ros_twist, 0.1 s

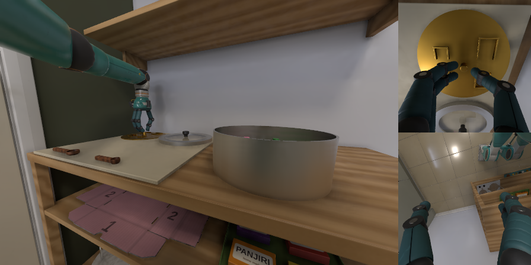R 247 -363 221, 0 1 -100, 0 100 1, 126, tips 0 -75 146, 12 74 147, -12 74 147. L 546 633 44, 0 1 -100, 99 17 0, 23, tips 0 20 145, 12 -20 146, -12 -20 147. Base. Head 34 9. Camera 169 52 121, 82 56 -15, 57 -83 0

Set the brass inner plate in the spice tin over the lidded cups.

right_twist: {linear: {x: 0.000, y: 0.000, z: 0.000}, angular: {x: 0.00, y: 0.00, z: 0.00}}
right_gripper: {position: 0.126}
right_thumb: {thumb_x: 0.000, thumb_y: 0.000, thumb_z: 0.000}
right_index: {index_x: 0.000, index_y: 0.000, index_z: 0.000}
right_middle: {middle_x: 0.000, middle_y: 0.000, middle_z: 0.000}
left_twist: {linear: {x: -0.003, y: -0.006, z: -0.050}, angular: {x: 0.00, y: 0.00, z: 0.00}}
left_gripper: {position: 0.015}
left_thumb: {thumb_x: 0.000, thumb_y: 0.000, thumb_z: 0.000}
left_index: {index_x: 0.000, index_y: 0.000, index_z: 0.000}
left_middle: {middle_x: 0.000, middle_y: 0.000, middle_z: 0.000}
cmd_vel: {linear: {x: 0.000, y: 0.000}, angular: {z: 0.00}}
head: {pan: 0.00, tilt: 0.00}
